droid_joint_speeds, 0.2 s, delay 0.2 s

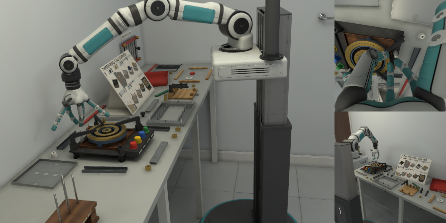R joints -19 66 55 0 59 77, 729 230 154, -1 0 -100, 53 -85 0, 19, tips 0 -18 147, 113 -37 129, 10 14 146, -10 14 147, -111 -36 131. Torso joints 869. Base. Camera 202 1596 735, 11 -92 -37, -99 -8 -8

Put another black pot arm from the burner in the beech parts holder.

[-0.01, 0.11, -0.10, 0.00, 0.00, 0.01, 0.88, 0.000, 0.000, 0.000, 0.000, 0.000, 0.000, 0.000, 0.000, 0.000, 0.000, 0.000, 0.000, 0.000, 0.000, 0.000, 0.000, 0.000, 0.000, 0.00]
